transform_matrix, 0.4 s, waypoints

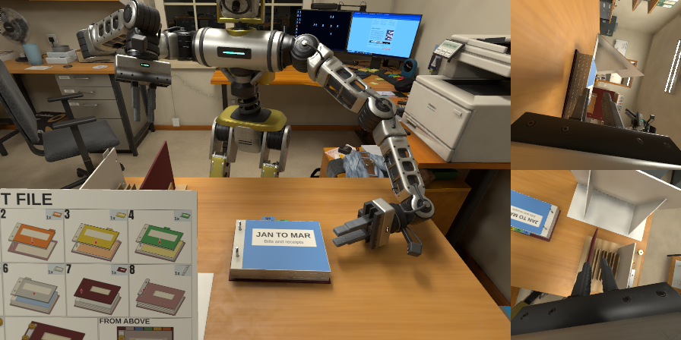R 521 -55 1089, 44 13 -89, 69 -68 25, 18. L 518 409 861, 58 -80 -12, 4 -12 99, 24. Base. Camera 995 362 1327, -80 -26 -55, -31 95 1
right matrix: 0.572 0.690 0.444 0.521 0.722 -0.680 0.127 -0.055 0.390 0.248 -0.887 1.089; gripper: 0.018
left matrix: 0.811 0.035 0.584 0.518 0.583 -0.117 -0.804 0.409 0.040 0.993 -0.115 0.861; gripper: 0.024
base: 0.000 0.000 0.000

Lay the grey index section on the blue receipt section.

right matrix: 0.865 0.367 0.341 0.571 0.346 -0.930 0.123 -0.176 0.363 0.012 -0.932 1.011
left matrix: 0.812 0.035 0.583 0.517 0.582 -0.117 -0.804 0.413 0.041 0.992 -0.115 0.861
